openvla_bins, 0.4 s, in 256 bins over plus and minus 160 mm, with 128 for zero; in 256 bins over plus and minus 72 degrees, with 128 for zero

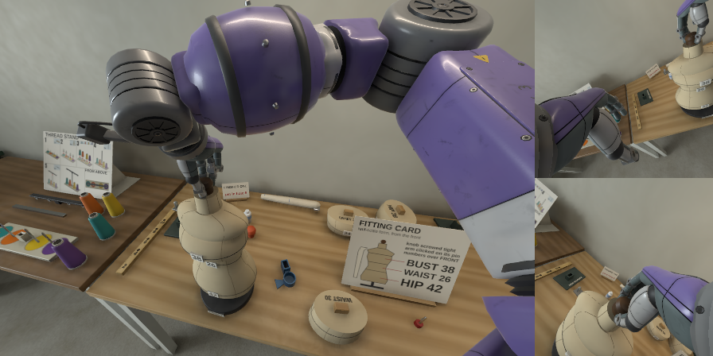R -128 16 393, 0 80 60, 4 -60 80, 22, tips 14 28 124, 24 65 125, 6 65 125, -10 44 56. L -420 88 229, 0 82 57, 4 57 -82, 66, tips 15 -6 125, 24 -87 125, 6 -88 125, -10 -40 66. Base. Camera 645, 0 -82 -57

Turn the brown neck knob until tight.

128 128 128 128 150 143 19 128 128 128 128 128 128 128 128 128 128 128 128 128 128 128 128 128 128 177 128 128 128 128 128 128 128 128 128 128 128 128 128 128 128
